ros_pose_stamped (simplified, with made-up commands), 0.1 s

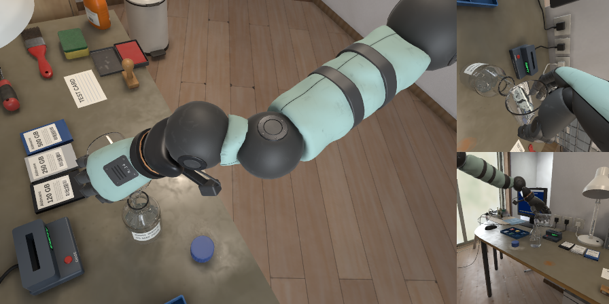R 722 -90 178, -12 -68 -73, 95 14 -29, 61, tips 15 11 124, 24 86 125, 5 87 126, -14 86 122, -35 78 109. Camera 748 211 653, -36 -45 -82, -87 48 12
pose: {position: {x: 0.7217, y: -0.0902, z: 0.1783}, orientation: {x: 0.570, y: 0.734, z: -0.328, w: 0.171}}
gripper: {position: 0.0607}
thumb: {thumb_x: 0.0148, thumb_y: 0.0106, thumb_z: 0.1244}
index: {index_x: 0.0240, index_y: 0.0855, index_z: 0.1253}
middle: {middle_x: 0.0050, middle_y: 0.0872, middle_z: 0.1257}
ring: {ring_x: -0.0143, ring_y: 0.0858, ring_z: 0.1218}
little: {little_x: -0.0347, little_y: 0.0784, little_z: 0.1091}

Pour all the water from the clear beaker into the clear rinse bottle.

pose: {position: {x: 0.7229, y: -0.0875, z: 0.1794}, orientation: {x: 0.559, y: 0.733, z: -0.337, w: 0.192}}
gripper: {position: 0.0462}
thumb: {thumb_x: 0.0179, thumb_y: 0.0487, thumb_z: 0.1154}
index: {index_x: 0.0220, index_y: 0.0646, index_z: 0.1233}
middle: {middle_x: 0.0050, middle_y: 0.0733, middle_z: 0.1239}
ring: {ring_x: -0.0143, ring_y: 0.0813, ring_z: 0.1217}
little: {little_x: -0.0346, little_y: 0.0789, little_z: 0.1091}
